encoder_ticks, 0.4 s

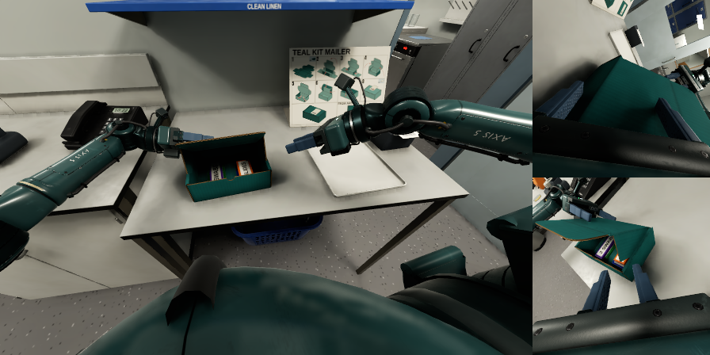R joints 93 84 -89 134 -87 37 14, 422 -191 164, 54 63 -57, 65 -74 -20, 35. L joints 70 26 -70 59 -38 67 -34, 570 16 102, -10 -96 -27, -67 -14 73, 110. Torso joints 307. Base. Head -17 46. Camera 106 -23 416, 66 -20 -72, -29 -96 0
3107,3007,1038,3567,1063,2475,2207,35,2842,2343,1250,2717,1616,2811,1658,110,307,0,0,2048,1858,2572

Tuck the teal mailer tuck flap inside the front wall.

3019,2990,1056,3385,1663,2529,1690,35,2842,2343,1250,2717,1615,2811,1657,110,307,0,0,2048,1860,2571
